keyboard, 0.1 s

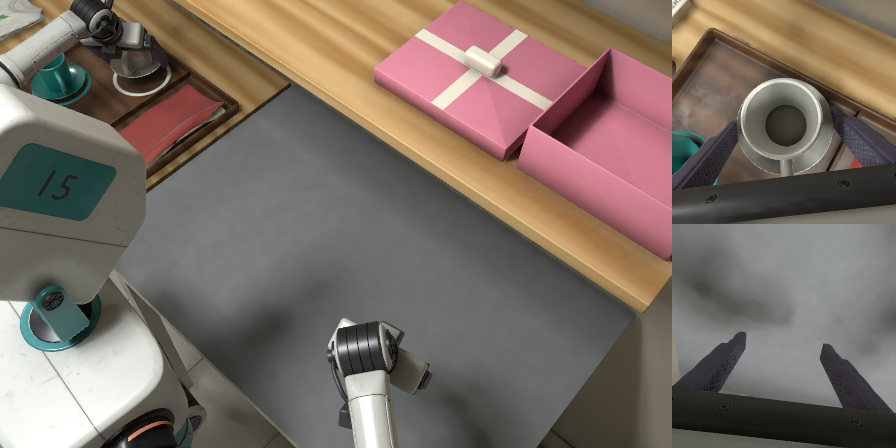R 78 990 421, 21 92 34, -85 0 52, 100. L -477 1082 1213, 4 88 47, 100 0 -9, 121. Camera 1140, -1 82 57, 100 1 0

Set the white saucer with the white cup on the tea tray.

L> f7 x11
